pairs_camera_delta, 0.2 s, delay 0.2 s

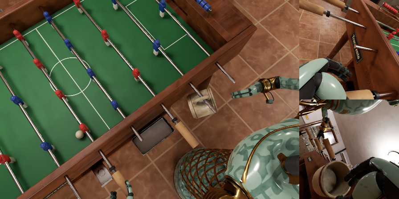R 376 -18 1045, -86 23 46, -47 6 -88, 29, tips 13 18 104, 18 60 105, 4 60 105. L -102 313 826, -37 -70 61, 69 -65 -31, 59, tips 13 -4 105, 18 -75 106, 3 -75 105. Camera 1771, 0 -31 -95

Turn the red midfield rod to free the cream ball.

R: position x=+0 y=+0 z=+0 rotation rx=+0.0 ry=+0.1 rz=+0.0 grip=+1 thumb thumb_x=+1 thumb_y=+0 thumb_z=+0 index index_x=+0 index_y=+0 index_z=+0 middle middle_x=+0 middle_y=+0 middle_z=+0 | L: position x=+11 y=+0 z=+30 rotation rx=-0.2 ry=+0.1 rz=-0.2 grip=+1 thumb thumb_x=+0 thumb_y=+0 thumb_z=+0 index index_x=+0 index_y=+0 index_z=+0 middle middle_x=+0 middle_y=-1 middle_z=+0
